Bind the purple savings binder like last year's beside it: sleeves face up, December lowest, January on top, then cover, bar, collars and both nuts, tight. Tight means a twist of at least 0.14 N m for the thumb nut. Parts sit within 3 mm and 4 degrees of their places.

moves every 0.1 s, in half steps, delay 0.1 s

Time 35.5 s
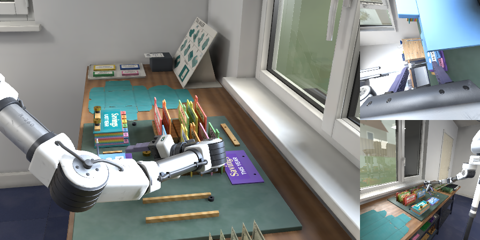C524 R474635485414536537541591506052e458601404

R515466517507500467500
R517466515505500465490e507468481
R515464517506500464500e507466481
R518464516508500465492e504468482
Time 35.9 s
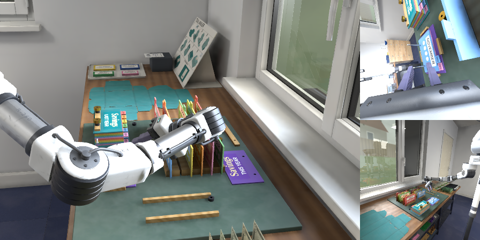C524 R478627488426556538563577510033e460594400

R521466515507500467500
R531470519505500465494
R546478521505500465500
R563488523507500467500
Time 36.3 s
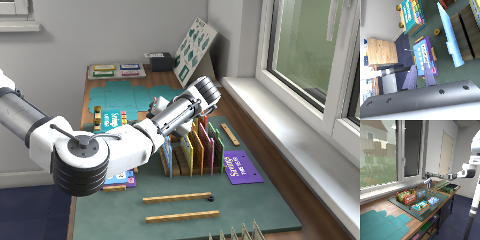C524 R485621492443571541581557514019e462588399

R582498523507500467500e522476521
R594506523507500467500e525474525
R601510523505500465500e522478528
R605510525505502465500e522482533
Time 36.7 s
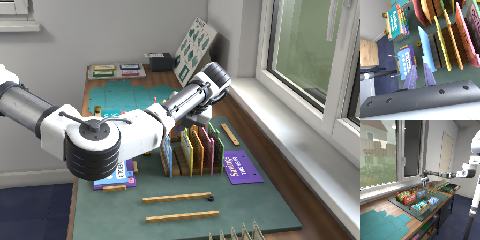C524 R505621497463582544593534516019e467583405

R606510526507502467500e523484538
R603512524506500468500e521488539
R598512524505500470500e517488537
R583508519504500474500
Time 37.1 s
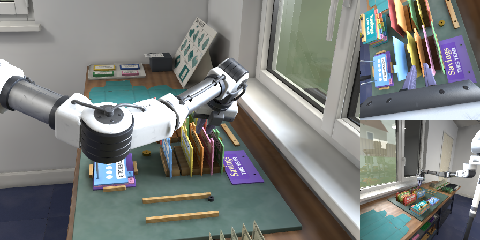C524 R527623503482586548598510518019e472580413

R560506514503502480500
R535504508501502487500
hold
R503500499
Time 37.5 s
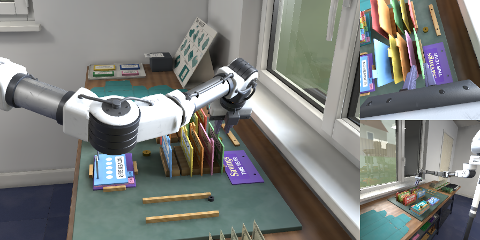C524 R536624505491587549598500517019e473580417

hold
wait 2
R500518500
R501536498
R501550498501500498500
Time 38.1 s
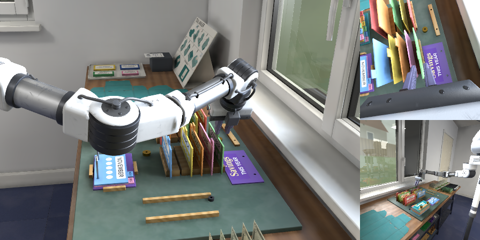C524 R536626504491587549599500517019e473582417

R499554497
R499546497e494516499
R498534499498502499500
R500516500
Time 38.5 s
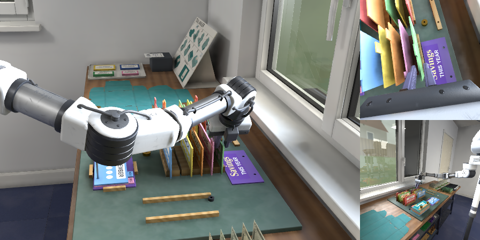C524 R536637504492587549599499517019e471586417

hold
hold
R500500500500500500481
hold
hold
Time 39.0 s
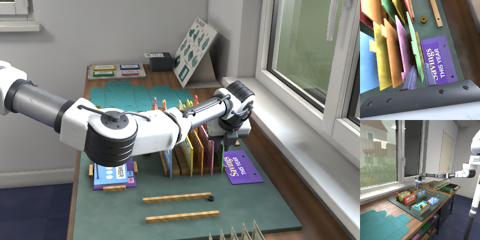C524 R536638504493587549599499516019e471586417

hold
hold
hold
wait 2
R500476500
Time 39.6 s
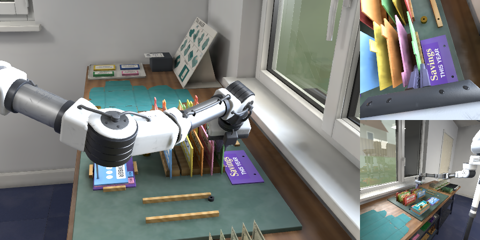C524 R536638504493587549599499516003e471586417

R500448500
R501422498
R498406499e507456488
R490400496501500503500e511448490
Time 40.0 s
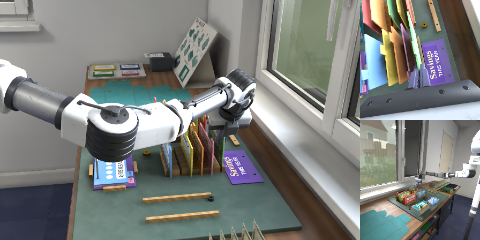C524 R536625504493587549599499516003e473579415

R475406491499498509500e506452487
R441436482497498520500e496476476
R411470473495500530500e488500467
R394488469496500537500e480514460
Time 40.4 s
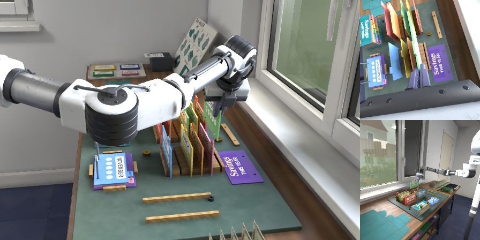C524 R526609501484587547598509516003e472573410

R391496467494498539500e478518460
R391498467494498539500e477520462
R394498469494500539500e474524462
R401502474493500538500e476530471
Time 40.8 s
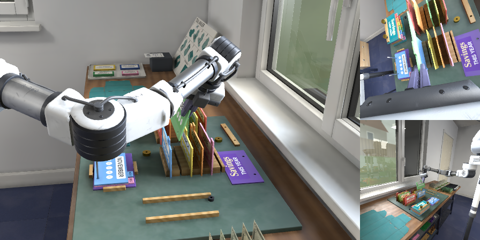C524 R503607494461581544592536515003e467578401

R409508476493498538500e478532479
R420516481494498539500e481534486
R431522485494500539500e482536491
R443528490496500537500e485538498
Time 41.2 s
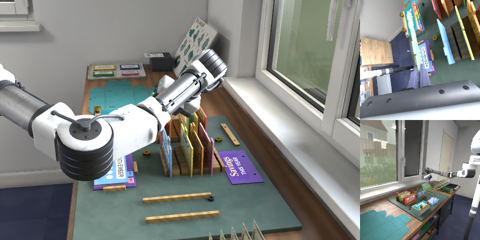C524 R484610490440569540578561513003e462585397

R448530493494500536500e486536500
R451532495494500536500e486536503
R454532495494500536500
R454532495494500536500
